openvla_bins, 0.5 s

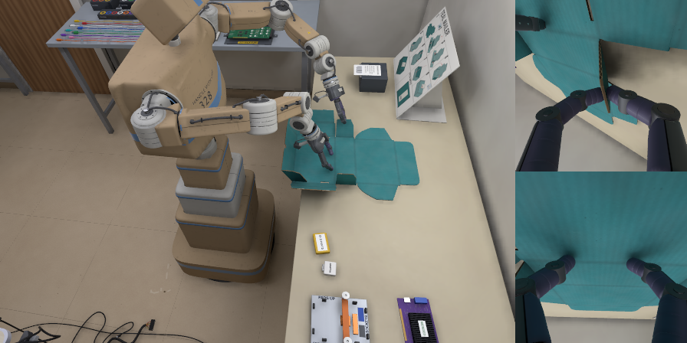R 274 -44 1295, 55 57 61, 14 -78 61, 57, tips 0 -37 146, 0 37 146. L 343 -196 1361, 36 92 15, 31 -27 91, 0, tips 0 13 142, 0 -2 140. Base. Camera 1822, -9 -62 -78

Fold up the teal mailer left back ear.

128 128 128 128 128 128 120 128 128 129 128 128 129 127 134 119 193 113 115 0 128 124 127 128 132 127 128 128 128
